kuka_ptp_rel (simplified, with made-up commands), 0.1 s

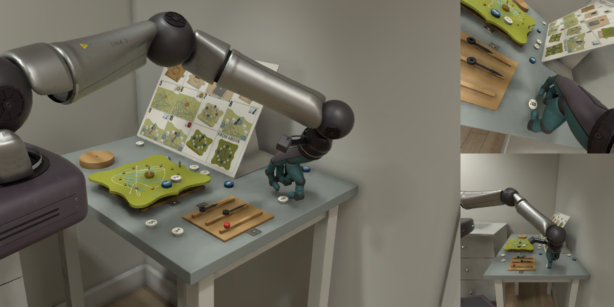R joints 2 84 -58 61 -84 -90 47, 611 -163 15, 0 0 -100, 33 94 0, 21, tips 17 22 106, 17 72 107, 6 44 74, -10 41 66, -22 39 60. Torso joints 713. Base. Camera -263 -646 507, 75 55 -37, 59 -81 2

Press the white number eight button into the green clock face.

PTP_REL {A1 -0.14, A2 0.52, A3 -0.26, A4 -0.10, A5 0.57, A6 0.02, A7 -0.06}
GRIP(20.5)
